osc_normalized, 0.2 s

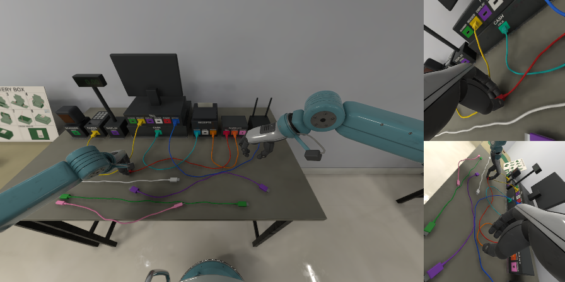R 443 -138 153, 9 -3 -100, 34 94 0, 24, tips 16 27 124, 21 66 126, 4 66 125. L 466 346 19, -2 3 -100, -95 -32 0, 6, tips 15 -36 124, 20 -57 124, 5 -58 125. Base. Head 0 46. Camera 147 0 518, 70 0 -72, 0 -100 0

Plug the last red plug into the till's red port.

[0.000, 0.000, 0.000, 0.000, 0.000, 0.000, 0.49, 0.000, 0.000, 0.000, 0.000, 0.000, 0.000, 0.000, 0.000, 0.000, -0.003, 0.001, -0.006, 0.007, -0.001, 0.000, 1.00, 0.006, 0.001, 0.000, 0.000, 0.000, 0.000, 0.002, -0.021, 0.011, 0.000, 0.000, 0.000, 0.000, 0.000]
